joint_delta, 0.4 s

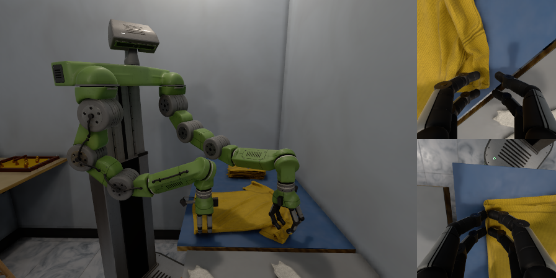R joints -26 -26 62 73 127 139 29, 405 -43 22, 0 0 -100, -55 84 0, 0, tips 18 -4 146, 18 10 146, -18 9 147, -18 -6 147. L joints -10 44 17 36 144 112 -43, 682 90 52, 8 -2 -100, 96 -28 9, 25, tips 18 22 146, 18 -19 145, -18 -19 145, -18 18 145. Torso joints 670. Base. Camera 777 -651 563, -49 84 -24, 87 50 -1

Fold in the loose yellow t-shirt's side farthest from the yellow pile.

R500499500501500500500501t500543462i500444442m500444441r500554441 L497657347376550394563512t500505501i500492502m500492502r500508502 B500500500
